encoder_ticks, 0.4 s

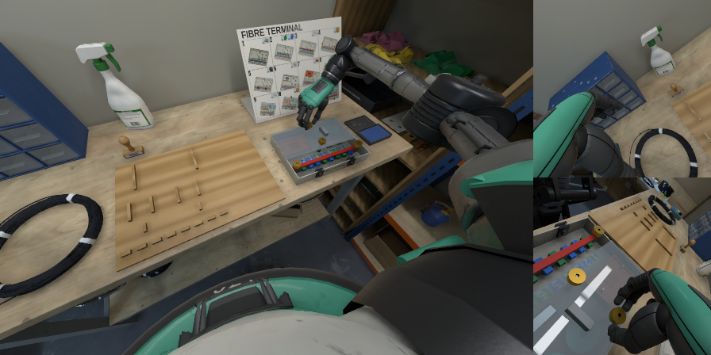R joints 78 42 -72 44 113 -97 -106, 537 -327 965, 0 1 -100, -30 95 1, 26, tips 15 26 124, 24 68 125, 6 66 125, -10 41 66, -21 39 60. L joints 93 86 -40 117 89 -106 37, 362 379 1301, 0 -1 -100, -99 -16 0, 96, tips 15 12 123, 21 -106 124, 4 -106 125, -13 -107 122, -28 -104 102. Torso joints 318. Base. Head -18 52. Camera 96 -22 1363, 54 -19 -82, -30 -95 2
2930,2531,1226,2547,3336,939,838,26,15,26,124,24,68,125,6,66,125,-10,41,66,-21,39,60,3104,3025,1594,3375,3058,848,2465,96,15,12,123,21,-106,124,4,-106,125,-13,-107,122,-28,-104,102,318,0,0,2048,1848,2639

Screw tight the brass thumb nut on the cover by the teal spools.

2892,2609,1252,2672,3345,1050,1004,18,16,34,123,24,64,125,6,62,124,-10,41,65,-21,39,59,3105,3024,1595,3375,3059,846,2466,96,15,12,123,21,-106,124,4,-106,125,-13,-107,122,-28,-104,102,318,0,0,2048,1848,2639
